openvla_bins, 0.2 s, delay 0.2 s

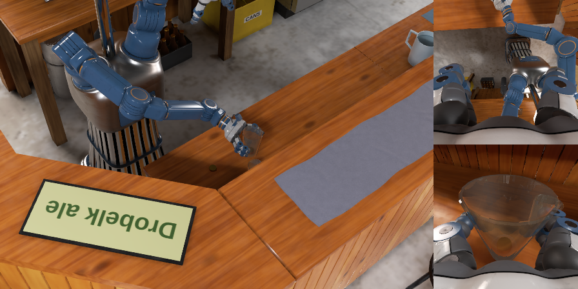R 138 -14 2123, 81 57 -12, -54 66 -52, 89, tips 0 -55 117, 15 56 118, -15 56 118. L -17 -454 1835, -4 60 80, -79 47 -39, 115, tips 0 72 116, 15 -71 117, -15 -71 117. Camera 1755, 4 -60 -80

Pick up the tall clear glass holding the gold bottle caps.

128 127 128 128 128 128 209 128 130 128 128 126 128 128 126 128 128 128 128 128 128 128 255 128 128 128 128 128 128 128 128 128
